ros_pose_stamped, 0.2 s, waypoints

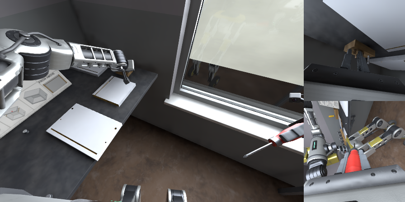R 280 -342 952, -39 85 -34, 19 -29 -94, 27. L 697 208 840, 66 10 -74, -15 99 0, 17. Base. Head 5 50. Camera 116 6 1276, 63 5 -77, 9 -100 0
right_pose: {position: {x: 0.2804, y: -0.3419, z: 0.9522}, orientation: {x: -0.796, y: -0.195, z: 0.107, w: 0.563}}
right_gripper: {position: 0.0267}
left_pose: {position: {x: 0.6970, y: 0.2080, z: 0.8395}, orientation: {x: -0.072, y: 0.931, z: 0.027, w: 0.356}}
left_gripper: {position: 0.0173}
base: {forward: 0.0000, left: 0.0000, turn_left: 0.000}
head: {pan: 0.085, tilt: 0.881}

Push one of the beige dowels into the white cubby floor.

right_pose: {position: {x: 0.2804, y: -0.3418, z: 0.9523}, orientation: {x: -0.796, y: -0.195, z: 0.107, w: 0.563}}
right_gripper: {position: 0.0167}
left_pose: {position: {x: 0.6970, y: 0.2081, z: 0.8396}, orientation: {x: -0.072, y: 0.931, z: 0.026, w: 0.356}}
left_gripper: {position: 0.0003}
